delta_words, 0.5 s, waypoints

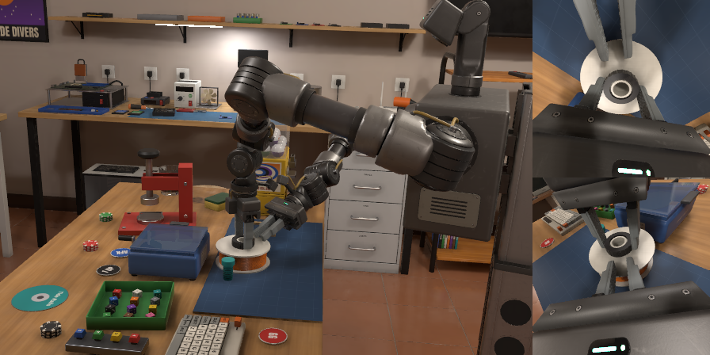R 6 575 1396, -67 41 -61, -67 0 74, 20. L -40 573 1354, 0 100 0, 37 0 -93, 57. Camera 643, 1 29 96, 100 -3 0

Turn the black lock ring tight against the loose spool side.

R right 1 down 5 tipaway 1 tipright 1 L right 0 cw 6 close 9
